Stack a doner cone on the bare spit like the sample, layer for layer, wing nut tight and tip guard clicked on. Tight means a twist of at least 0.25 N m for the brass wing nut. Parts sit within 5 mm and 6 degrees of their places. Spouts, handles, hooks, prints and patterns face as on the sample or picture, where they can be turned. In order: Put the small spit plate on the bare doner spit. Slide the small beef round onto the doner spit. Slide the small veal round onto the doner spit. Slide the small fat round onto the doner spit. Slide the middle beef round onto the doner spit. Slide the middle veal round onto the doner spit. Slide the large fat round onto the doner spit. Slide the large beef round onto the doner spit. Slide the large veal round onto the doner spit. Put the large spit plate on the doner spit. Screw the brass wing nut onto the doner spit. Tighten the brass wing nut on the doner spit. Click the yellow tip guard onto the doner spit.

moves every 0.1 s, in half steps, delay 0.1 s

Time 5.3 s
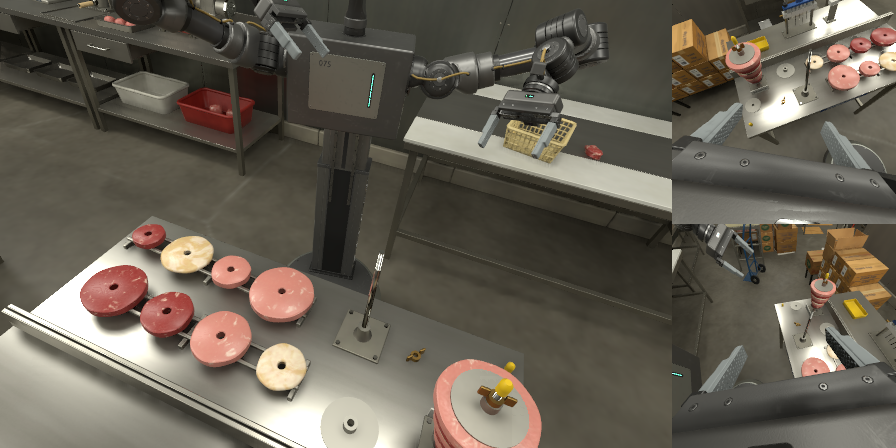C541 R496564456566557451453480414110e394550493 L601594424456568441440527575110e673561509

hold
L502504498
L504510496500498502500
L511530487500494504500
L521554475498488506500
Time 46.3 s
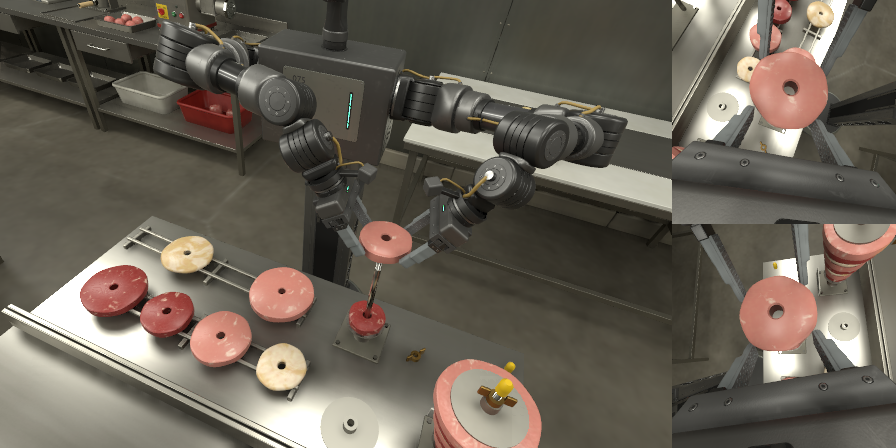C541 R527626383555583487477501403077e438561431 L546626379445583512522500598080e631577411

R512550505 L492550508
R512576503 L490576505
R512596501498498498500 L490596501
R512606501 L490606501
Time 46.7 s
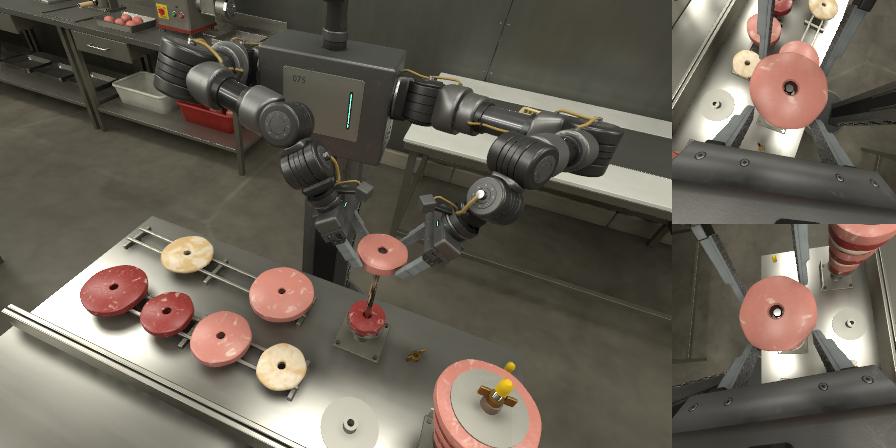C541 R527638384555583487477501403076e437567429 L546638380445583512522500598080e632582411

R512608501 L492608504
R512608503 L492608506
R512608503 L490608505e493542488
R510606503 L490606503
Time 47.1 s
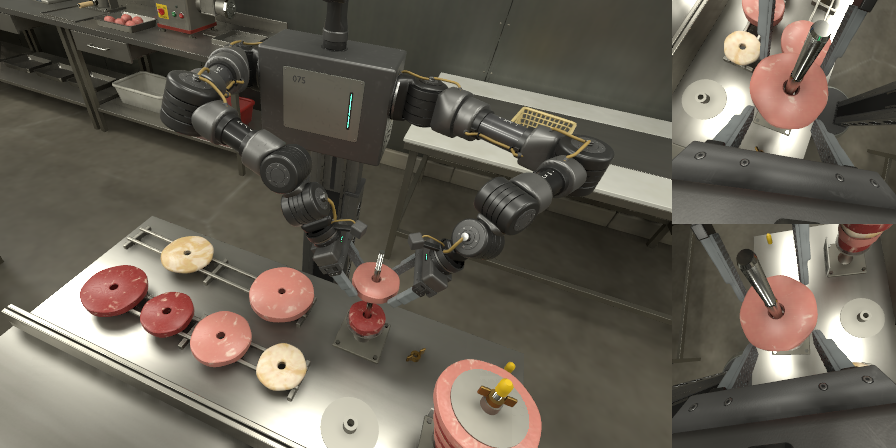C541 R527660384555583488477501403077e438581426 L546660379445583512522500598080e633591410

R512598501 L490600503
R512586503 L490588503
R512566503 L490568505
R512542503 L490542505
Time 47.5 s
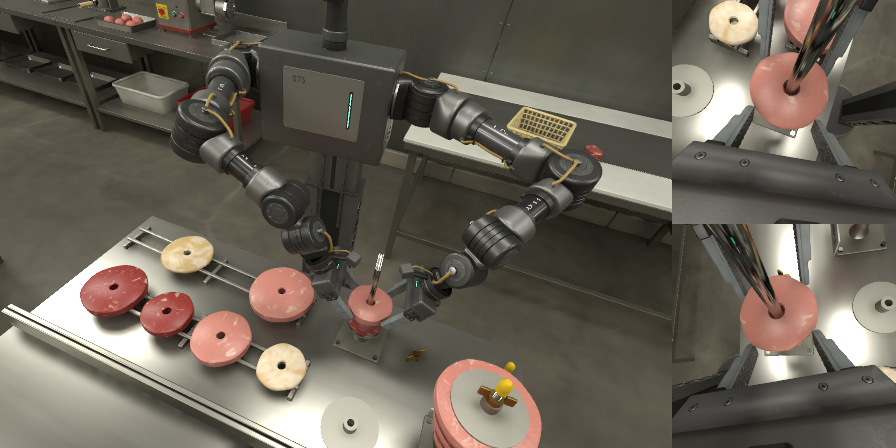C541 R527679384555583488477501403077e440596425 L546680379445583512522500598080e630600409

R510522503498498496515 L490522505500502502512
R510508503 L490508503
hold
R510498501
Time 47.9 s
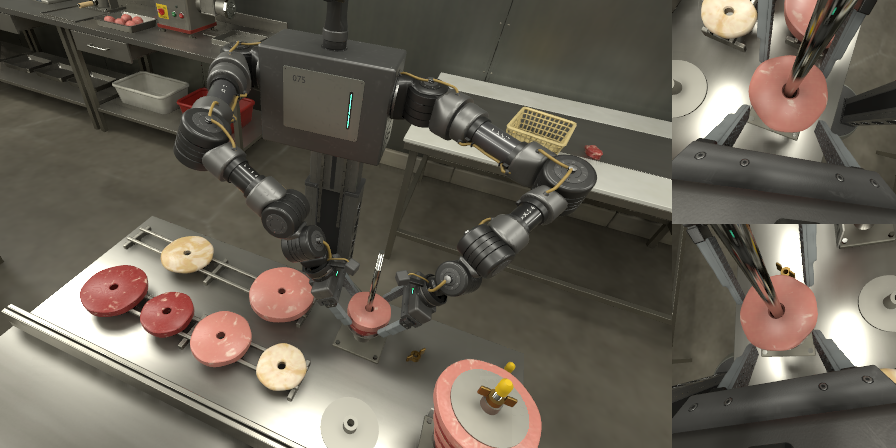C541 R528684384556582487478500403083e441600425 L545684380445582512522500597092e629603408

R502500498500500500500
hold
hold
R496500502 L500498500
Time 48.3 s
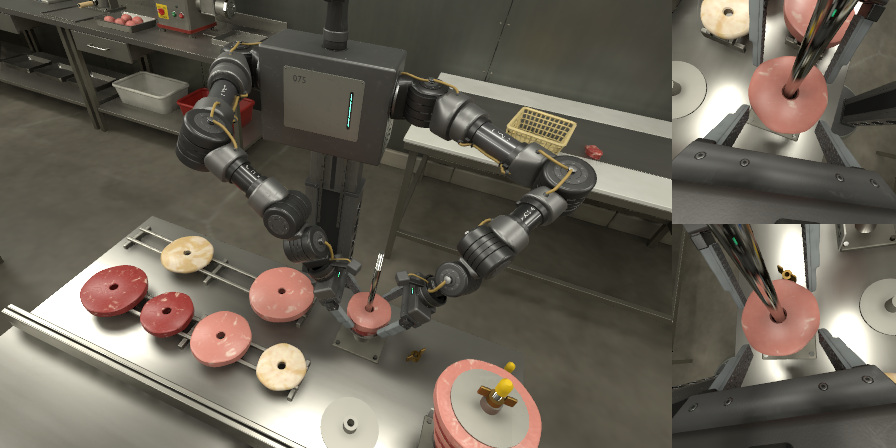C541 R528684384556582488478500403092e442601425 L545685380444582513523500597092e629603408

R494500502 L504498500
R492500502 L508500500
R492498504 L510500499
R494498502
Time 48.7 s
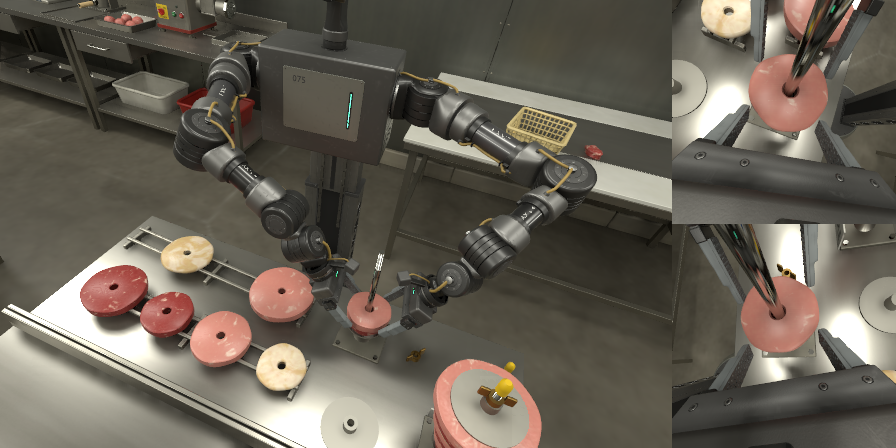C541 R527684384556582487478500403092e441601425 L546684380444582513523500597092e629603408

hold
hold
hold
R498500502 L502498500
R496498502 L504496500
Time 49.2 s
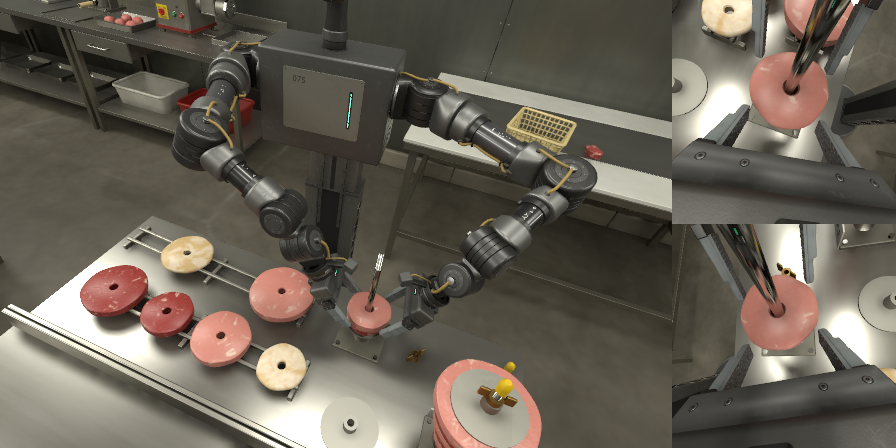C541 R527684384556582487478500403092e440601425 L547684379444582513523500597092e629603408

R492494502 L508494498
R486490501 L512490497
R470492494500502500500 L519480487500502496500
R451498483 L521468475499504490500
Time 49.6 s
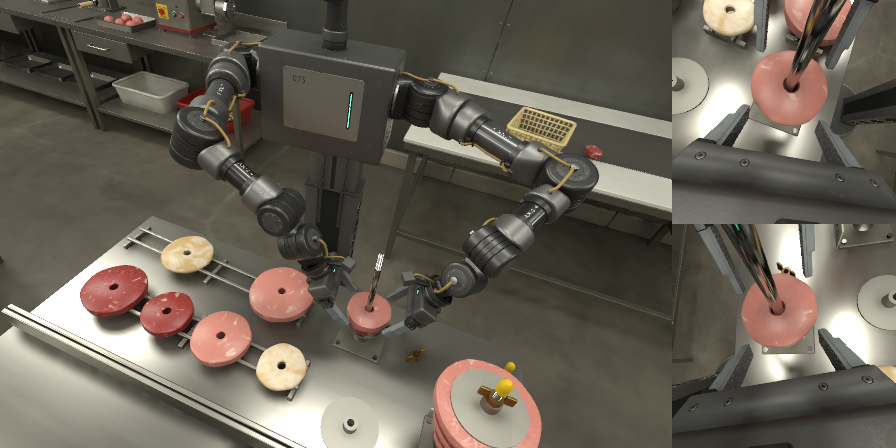C541 R525683384556582487478500403092e438600425 L548683379444582513523500597092e630602409

R426504466500504500500 L509454452499506484500
R406508451500506500494 L487446435499504480494
R399512445500506500500 L452452427499502484500
R401514447500504500500 L424466430501500490500e405468437
